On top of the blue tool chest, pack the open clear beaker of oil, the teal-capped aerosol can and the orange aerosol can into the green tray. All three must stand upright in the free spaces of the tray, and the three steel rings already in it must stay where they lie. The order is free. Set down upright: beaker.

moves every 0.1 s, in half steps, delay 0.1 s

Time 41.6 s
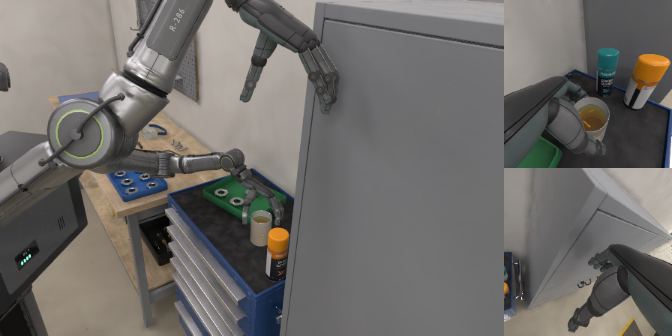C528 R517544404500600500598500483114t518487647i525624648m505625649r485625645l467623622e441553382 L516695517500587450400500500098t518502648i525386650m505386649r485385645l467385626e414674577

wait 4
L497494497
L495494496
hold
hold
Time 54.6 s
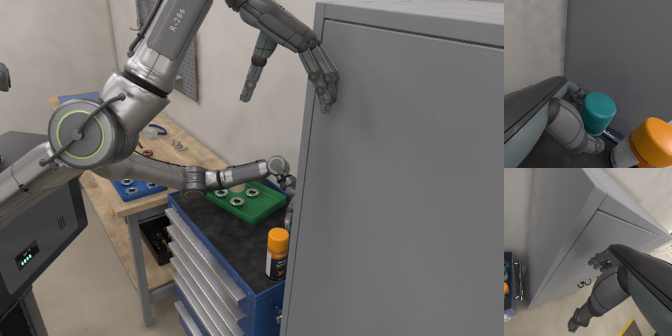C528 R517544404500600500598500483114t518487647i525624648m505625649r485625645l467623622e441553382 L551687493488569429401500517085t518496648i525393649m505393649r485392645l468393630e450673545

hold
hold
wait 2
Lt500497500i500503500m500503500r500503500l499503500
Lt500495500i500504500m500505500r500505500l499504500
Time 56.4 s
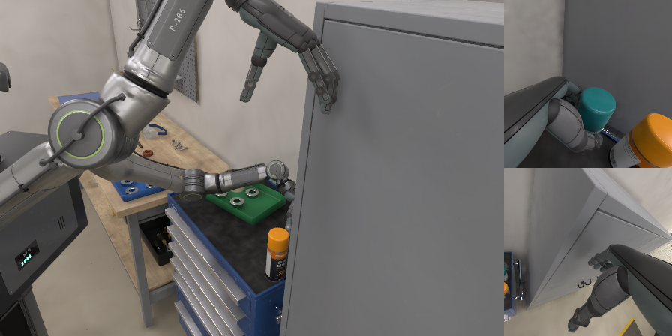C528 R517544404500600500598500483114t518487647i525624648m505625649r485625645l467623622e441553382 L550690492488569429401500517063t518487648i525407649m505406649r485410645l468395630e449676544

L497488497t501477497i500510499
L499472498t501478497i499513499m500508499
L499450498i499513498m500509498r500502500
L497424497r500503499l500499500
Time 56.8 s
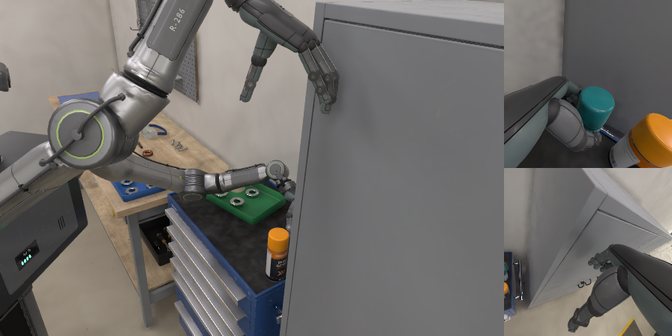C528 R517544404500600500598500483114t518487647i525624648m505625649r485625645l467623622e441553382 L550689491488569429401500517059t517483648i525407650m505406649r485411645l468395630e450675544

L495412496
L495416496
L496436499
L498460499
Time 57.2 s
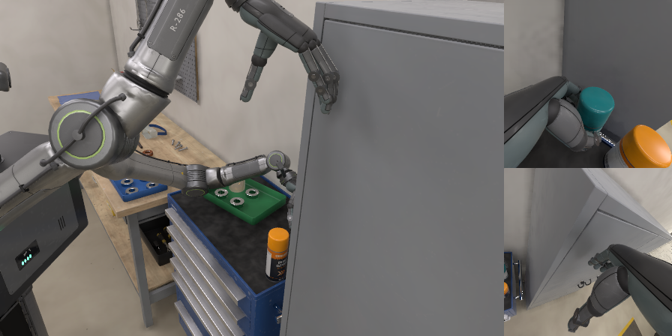C528 R517544404500600500598500483114t518487647i525624648m505625649r485625645l467623622e441554382 L550678491488570429401500517059t517484648i525407649m504406649r485413644l468394630e451671546

hold
hold
hold
L494494498
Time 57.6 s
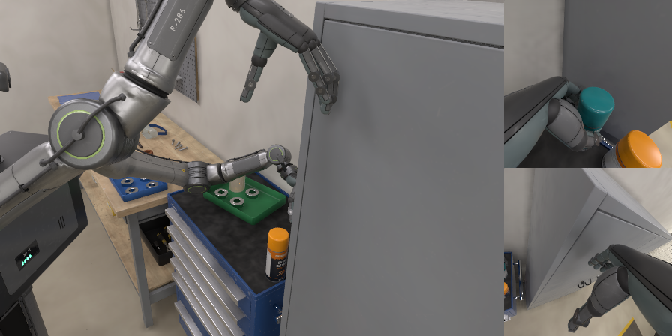C528 R517544404500600500598500482114t518487647i525624648m505625649r485625645l467623622e441554382 L551674491488570429401500517059t517484648i525407649m504406649r485413644l468394630e453669546

hold
hold
L489496511
L478496527
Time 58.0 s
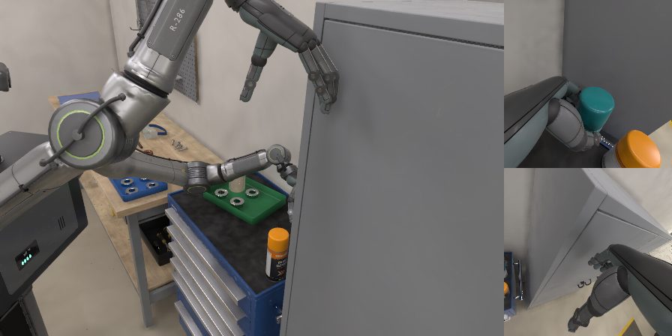C528 R517544404500600500598500483114t518487647i525624648m505625649r485625645l467623622e441554382 L550674491488569429401500517059t517484648i525407649m504406649r485413644l468394630e452669546

L460496555
L445494580
L430494605
L419494619
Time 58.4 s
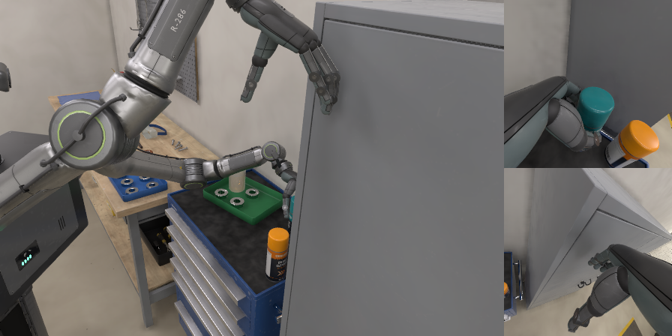C528 R517544404499600500598500483114t518487647i525624648m505625649r485625645l467623622e441554382 L545674500488570429401500517059t517484648i525407649m504406649r485413644l468394630e448669553

L415494626
L413494627
L413494627502502501500
L412494629
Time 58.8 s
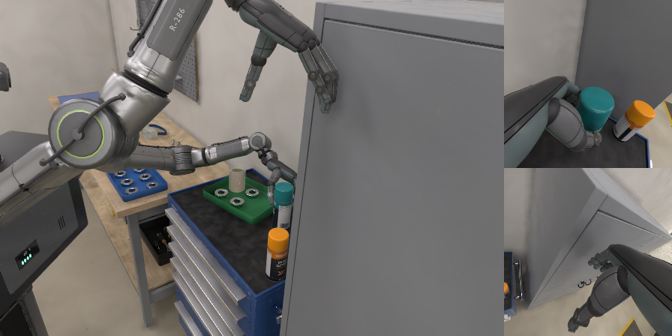C528 R517544405500600500598500483114t518487647i525624648m505625649r485625645l467623622e441554382 L533674519488570429401500517059t517484648i525407649m504406649r485413644l468394630e434664569

L412494629
L412496629
L413498627500500500500
L417506622
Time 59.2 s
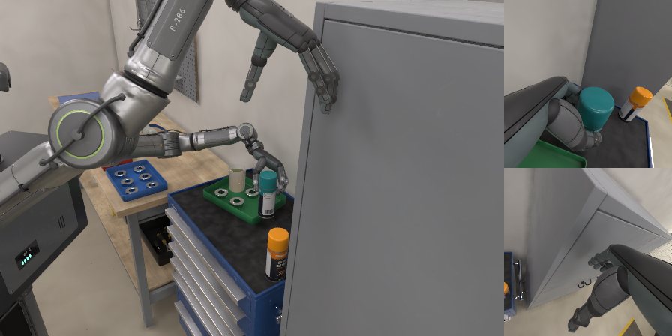C528 R517544404500600500598500483114t518487647i525624648m505625649r485625645l467623622e441554382 L520674539488570430402500517059t517484648i525407649m504406649r485413644l468394630e419654584

L427522606
L441542587
L459562559
L473572536
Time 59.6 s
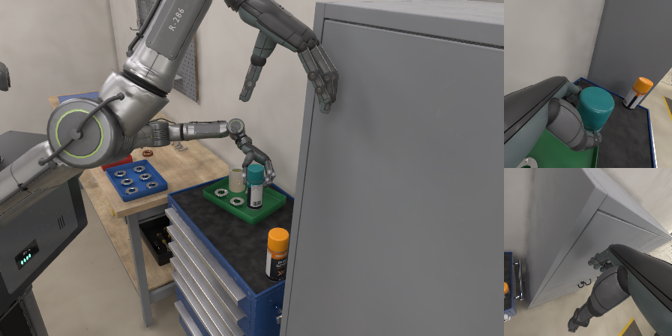C528 R517544404500600500598500483114t518487647i525624648m505625649r485625645l467623622e441554382 L510678556488570430401501517059t517484648i525407649m504406649r485413644l468394630e407646592

L485564517
L492548506
hold
hold
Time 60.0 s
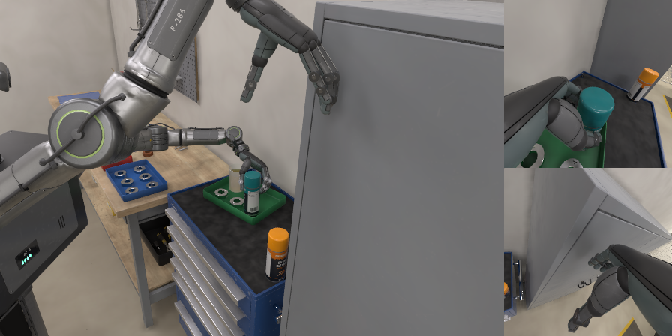C528 R518544404500600500598500483114t518487647i525624648m505625649r485625645l467623622e441554382 L508688559488570429401500517059t517484648i525407649m504406649r485413644l468394630e404651592

hold
hold
hold
hold
Lt501489499i500506499m500504499r500500501
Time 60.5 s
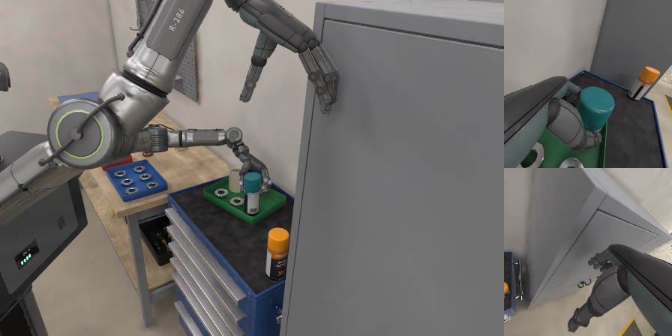C528 R517544404500600500598500483114t518487647i525624648m505625649r485625645l467623622e441554382 L508689559488570430402500517059t518484648i525407649m504406649r485413644l468394630e405652591

Lt499500500i500500501m500500501r500499500
Lt500501500i500499500m500499500l500499500
L497494497
Lt500501500i500499500m500499500r500499500l500499500
Li500499500m500499500r500498500l500498499
Lt500504500i500495500m500495500r500494500l500495498
Lt500507500i500492500m500492500r500488500l500492497
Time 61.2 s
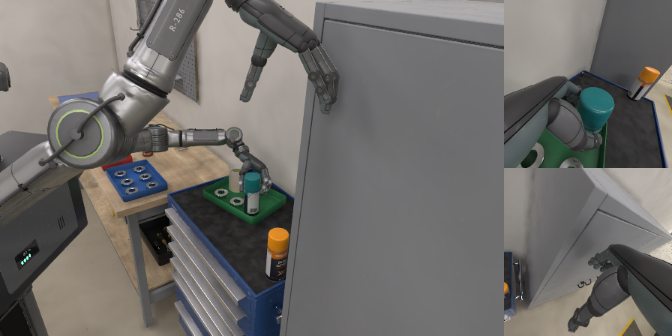C528 R517544404500600500598500483114t518487647i525624648m505625649r485625645l467623622e441554382 L508689559488570430402500517065t517487648i525404650m504404649r485411644l468393629e405652591

Lt500509500i500490500m500490500r500483500l499491496
Lt500508500i500491500m500491500r500486500l499493497
hold
L496494499t500501500i500498500m501498500l500498499
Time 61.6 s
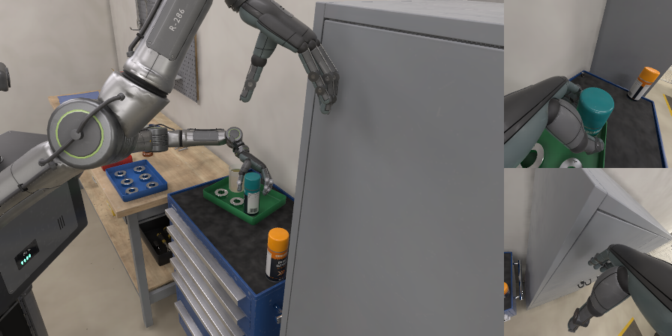C528 R517544404500600500598500483114t518487647i525624648m505625649r485625645l467623622e441554382 L508688559488570430402500517087t517497648i525392650m504392649r485392644l467383626e405652591

L496478499t500503500i500497500m501497500r500496500l500497499
L494456498t500504500i500496500m500496500r500495500l500497499
L496420499l500498499
L497390495l499500500
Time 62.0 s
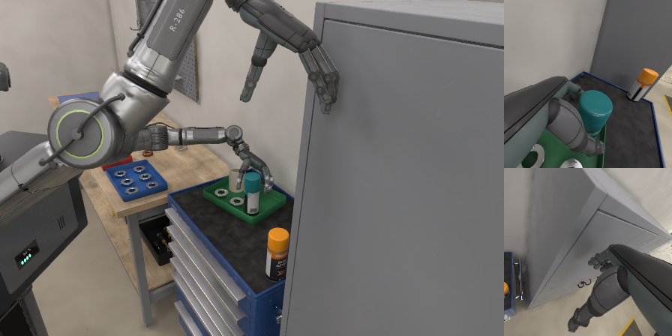C528 R517544404500600500598500483114t518487647i525624648m505625649r485625645l467623622e441554382 L508685559488570430402500517094t517500648i525389650m505389649r485388644l467381624e404650592

L503370480501502498500l500501501
L511370461502506499500l500502501
L523390432502510499500l500502501
L534416406504514499500l500502501
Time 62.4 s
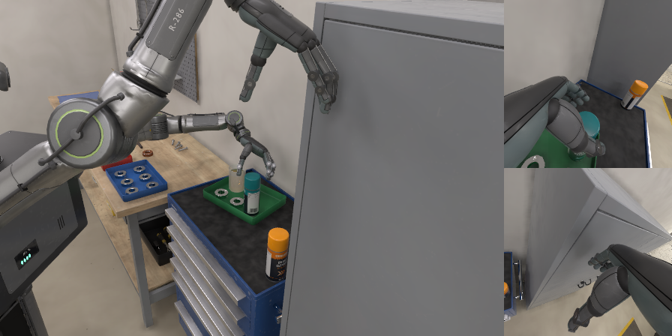C528 R517544404500600500598500483114t518487647i525624648m505625649r485625645l467623622e441554382 L509667556487571430402501519096t517501648i525388650m504388649r485387644l467383625e405639594

L546448380505516497500
L552474365507518498500l500501501
L556490356507520498500l500502501
L557496354507522496500
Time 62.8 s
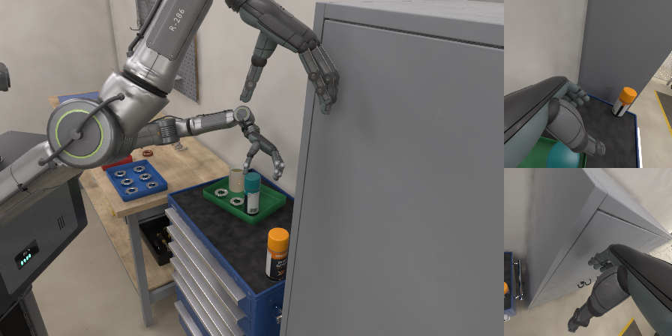C528 R517544404500600500598500483114t518487647i525624648m505625649r485625645l467623622e441554382 L515660539482573434404500527096t517501648i525388650m504388649r485387644l467385626e416642589

L558498350509522496500
L556500349509522496500
L556500349509522496500
L556500351507520496500
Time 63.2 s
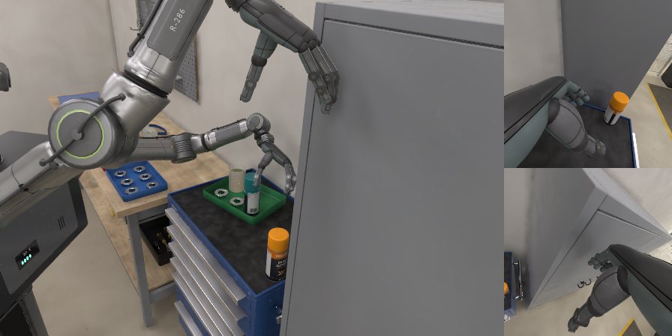C528 R517544404500600500598500483114t518487647i525624648m505625649r485625645l467623622e441554382 L524660517475576440408500538096t517501648i525388650m504388649r485387644l467386627e435653575

L554500355507518496500
L552500363507516498500
L542500385505512497500
L531498411503510497500
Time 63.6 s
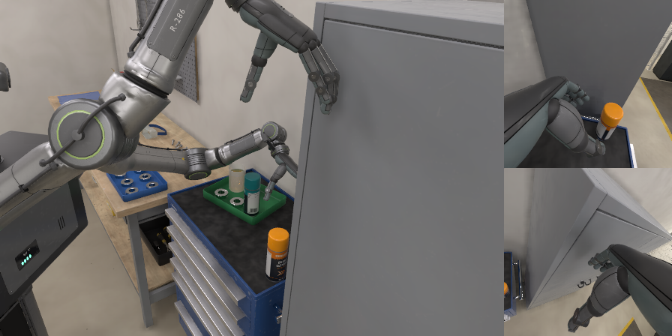C528 R517544404500600500598500482114t518487647i525624648m505625649r485625645l467623622e441554382 L533661496470578445412500547096t517501648i525388650m504388649r485387644l467386627e451659556

L517498445
L506498471501502498500
hold
hold
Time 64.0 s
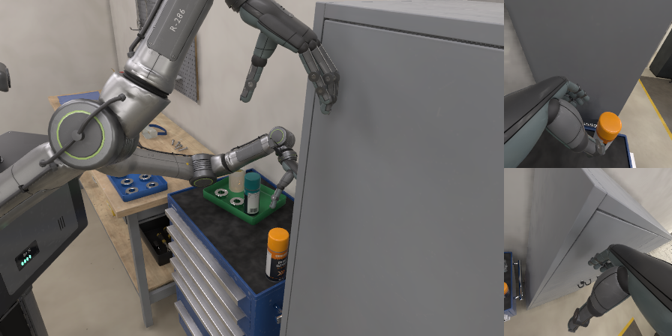C528 R517544404500600500598500483114t518487647i525624648m505625649r485625645l467623622e441553382 L536661487469579447414500550096t517501648i525388650m504388649r485387644l467386627e458660545

hold
hold
L494510490t501499500m500501500r500503500l500501501
L488526482t501496500i500503500m500505500r500505500l500504502
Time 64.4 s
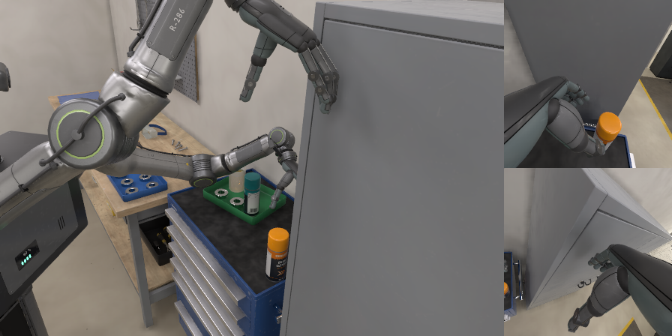C528 R517544404500600500598500483114t518487647i525624648m505625649r485625645l467623622e441553382 L536661487469579447413500550096t517501648i525388650m504388649r485387644l467386627e458661545

L481550472l500503501
L477570464t500496500i500503500l500502501
L472584457i500500499
L470592452t500492500i500503500m500502499
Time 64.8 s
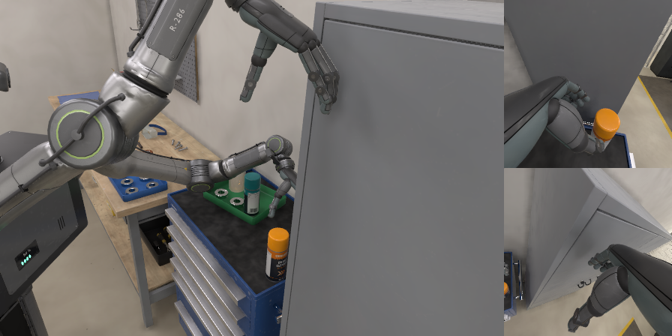C528 R517544404500600500598500483114t518487647i525624648m505625649r485625645l467623622e441553382 L534669483469579447413500550087t518497648i525391650m504393649r485392644l467389628e456665544

L470592450t500499500i500501500m501500500
L470590452t500501500m500499500
L474576460
L479558469
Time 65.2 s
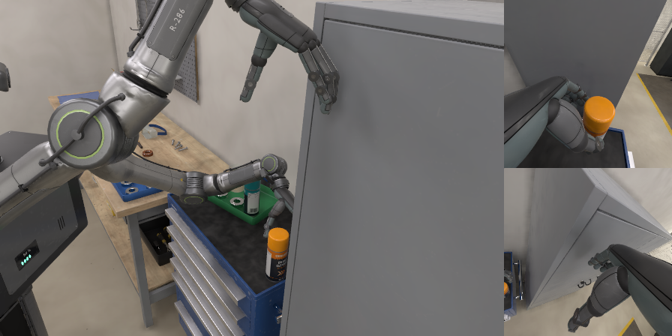C528 R517544404500600500598500483114t518487647i525624648m505625649r485625645l467623622e441553382 L530683476469579447413500550084t518495648i525392649m505393649r485392644l467390629e451677540

L487534480
hold
hold
hold
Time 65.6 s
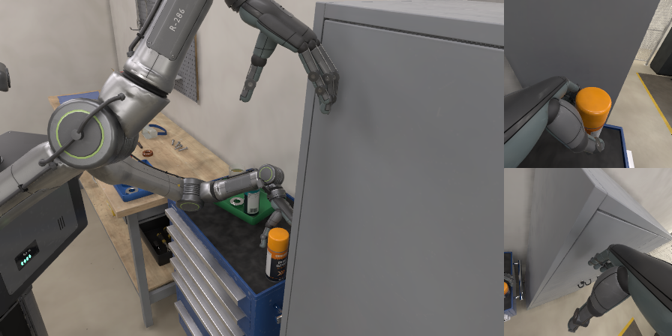C528 R517544404500600500598500483114t518487647i525624648m505625649r485625645l467623622e441553382 L528690473469579447413500550085t518495648i525392649m505392649r485392644l467390629e448682537

hold
Lt500499500i500501500m500502500r500503500l500502501
Lt500496500i500504500m500505500r500506500l500504501
Ll500504501
Lt500496500i500504500m500505500r500506500l500505501
Lt500496500i500504500m500505500r500505500l500506500
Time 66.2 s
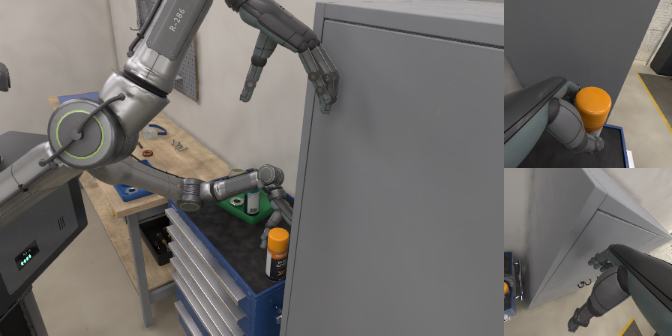C528 R517544404500600500598500483114t518487647i525624648m505625649r485625645l467623622e441553382 L528690473469579447413500550079t518493648i525396649m505396649r485397644l467394630e448682537

Li500504500m500505500r500505500
Lt500496500i500504500m500505500r500505500l500504500
Lt500496500i500505500m500505500r500505500l500505500
Lt500496500i500505500m500505500r500505500l500505500
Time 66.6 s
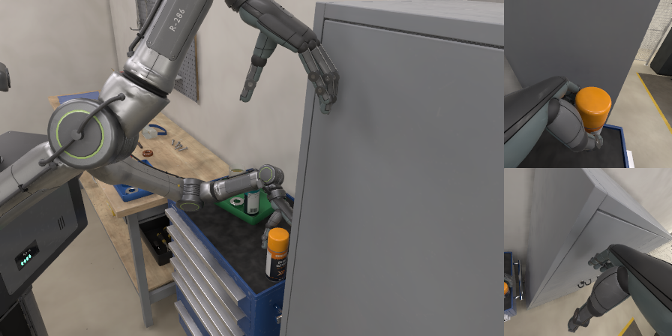C528 R517544404500600500598500483114t518487647i525624648m505625649r485625645l467623622e441553382 L528690473469579447413500550070t518489648i525400649m505402649r485403644l467400630e448682537

Lt500496500i500505500m500505500r500505500l500505500
Lt500496500i500505500m500501500r500505500l500505500
Lt500501500i500505500r500504500l500505500
Lt500493499i500503499m500503499r500501500l500502500
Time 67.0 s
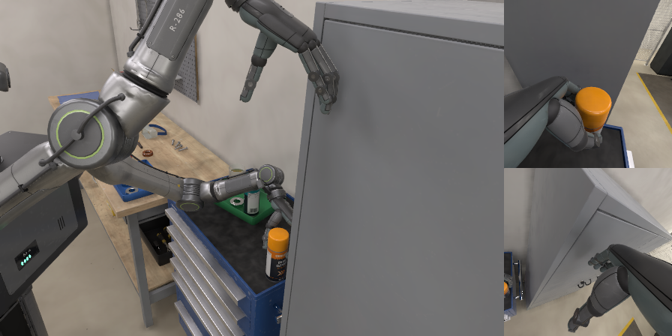C528 R517544404500600500598500483114t518487647i525624648m505625649r485625645l467623622e441553382 L528690473469579447413500550062t518486648i525405649m505406649r485409644l468407630e448682537

Lt501484498i500507499m500505499
L496496499t501476497i500510499m500506499
L496482499t501478497
L497464497t501477497i500513499m500509499r500502500l500502500
L497436497t502478497i500514498
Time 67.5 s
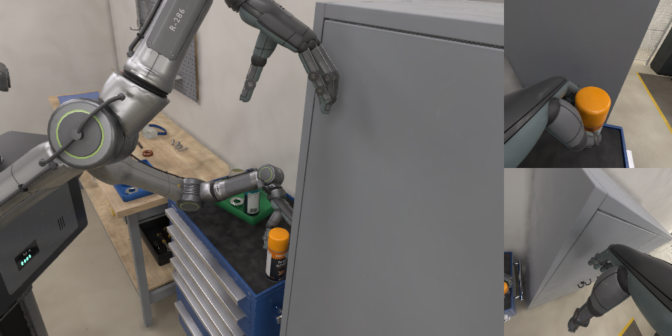C528 R517544404500600500598500483114t518487647i525624648m505625649r485625645l467623622e441553382 L528689473469579447413500550059t517483648i525406649m504406649r485411644l468409630e448682537

L497418497m501510498
L496414499
L496424499
L498446499
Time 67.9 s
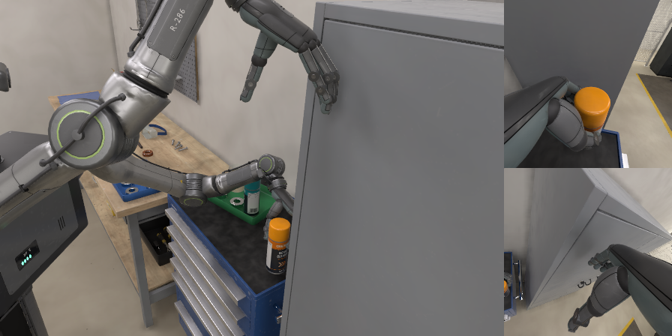C528 R517544404500600500598500483114t518487647i525624648m505625649r485625645l467623622e441553382 L528678473470579447413500550059t517483648i525407649m505406650r485412644l468411630e451678539

hold
hold
hold
hold
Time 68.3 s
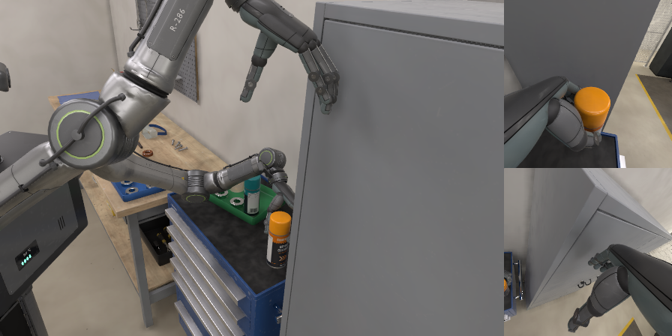C528 R517544404500600500598500483114t518487647i525624648m505625649r485625645l467623622e441553382 L528674473469579447413500550059t517483648i525407649m505406650r485412644l468411630e453674539

hold
L498496514500498500500
L502496532500496500500
L509496565500490500500
L514494593500484500500
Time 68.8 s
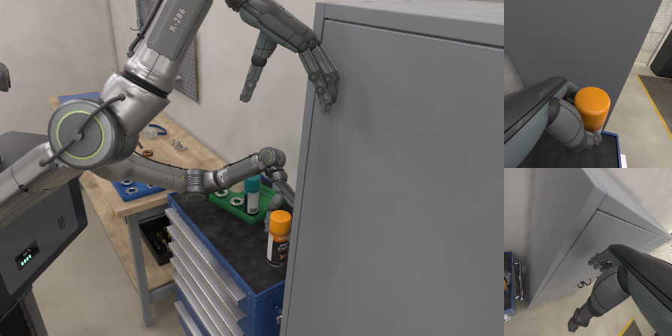C528 R517544404500600500598500483114t518487647i525624648m505625649r485625645l467623622e441553382 L529674476470579446413500549059t517483648i525407649m505406650r485412644l468411630e452674540

L516494621500478500500t503478496i499513498
L518494638500472500500
L520496647500468500500
L521496651501464498500
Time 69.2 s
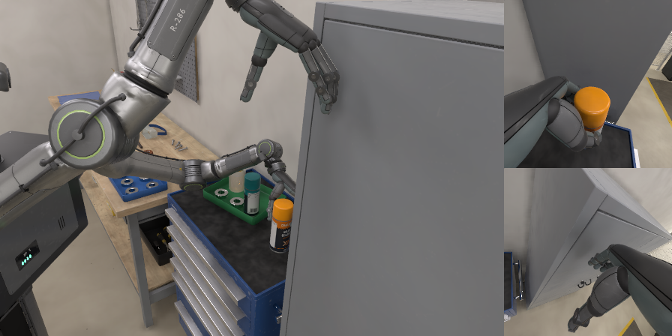C528 R517544405500600500598500483114t518487647i525624648m505625649r485625645l467623622e441553382 L532674494476579443408500539059t518483648i525407649m505406649r485413644l468411630e448670552

L521496651502462499500
L521494651502460499500
L521494651502460501500
L521494651502458501500
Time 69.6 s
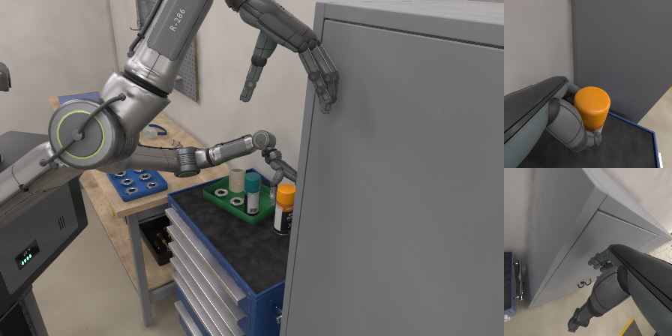C528 R517544404500600500598500482114t518487647i525624648m505625649r485625645l467623622e441554382 L537674517488579440402500520059t518483648i525407649m505406649r485413644l468411630e440663565

L516494652500458500500
L508496652501458498500
L493494652501460498500
L477496651502460499500
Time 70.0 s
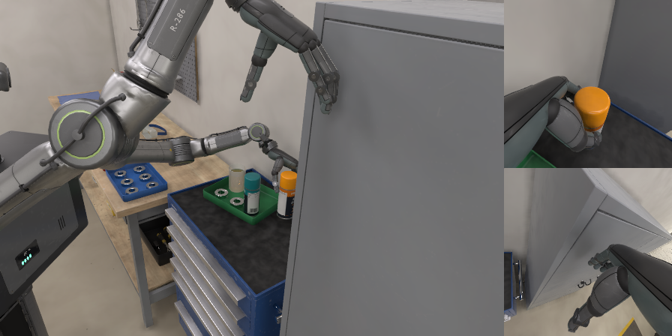C528 R517544404500600500598500483114t518487647i525624648m505625649r485625645l467623622e441554382 L540674540501579439400500498059t518483648i525407649m505406649r485413644l468411630e432657575

L456494645502462501500
L437494638502464501500
L426498625502468501500
L423506607500474500500
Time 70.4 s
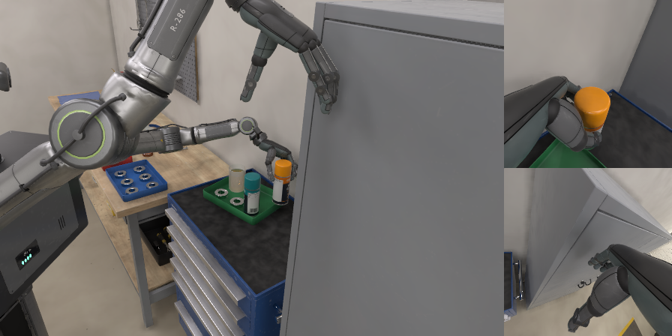C528 R517544404500600500598500483114t518487647i525624648m505625649r485625645l467623622e441554382 L535674563513579441402500478059t518483648i525407649m505406649r485413644l468411630e420649586

L435528584500480500500
L451550559500484500500
L470566533
L483570516
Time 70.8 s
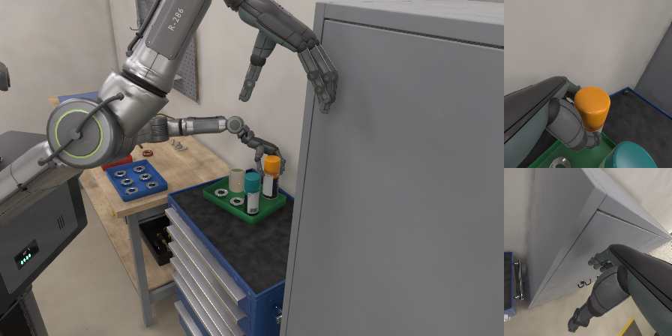C528 R517544404500600500598500482114t518487647i525624648m505625649r485625645l467623622e441554382 L526679576520579442406500467059t518483648i525407649m505406649r485413644l468411630e406642594

L490558506
L494540500
L494520498
hold
